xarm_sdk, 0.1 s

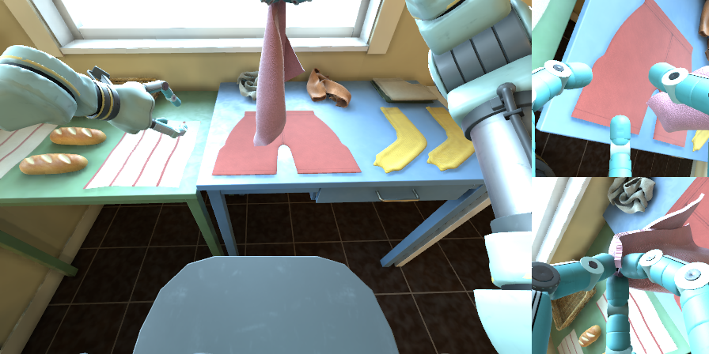R 595 -25 1225, 80 10 -59, -58 -7 -81, 4, tips 0 -12 145, 9 3 144, -9 3 143. L 537 220 1010, 70 -32 -64, 58 -26 77, 50, tips 0 33 147, 28 -16 147, -28 -16 147. Base. Head 0 49. Camera 104 2 1294, 66 0 -75, 0 -100 0
right.set_servo_cartesian([595.0, -25.3, 1225.2, -125.9, 0.0, -83.2])
right.set_gripper_position(27)
right.move_thumb(0.0, -12.0, 144.8)
right.move_index(9.0, 3.4, 143.5)
right.move_middle(-8.8, 2.5, 143.5)
left.set_servo_cartesian([537.3, 220.3, 1010.2, 129.6, 0.3, 65.9])
left.set_gripper_position(296)
left.move_thumb(0.0, 32.9, 146.7)
left.move_index(28.4, -16.3, 146.7)
left.move_middle(-28.3, -16.4, 146.6)
base.move(0.0, 0.0, 0.0)
head.move(0.1, 48.7)

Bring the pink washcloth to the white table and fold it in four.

right.set_servo_cartesian([594.9, -25.3, 1225.3, -125.9, 0.0, -83.2])
right.set_gripper_position(0)
right.move_thumb(0.0, -4.2, 141.0)
right.move_index(-2.2, -1.3, 137.3)
right.move_middle(3.1, -2.1, 136.7)
left.set_servo_cartesian([537.3, 220.4, 1010.2, 129.6, 0.3, 65.9])
left.move_thumb(0.0, 32.6, 146.7)
left.move_index(28.4, -16.5, 146.6)
left.move_middle(-28.3, -16.3, 146.7)
head.move(-0.1, 48.7)
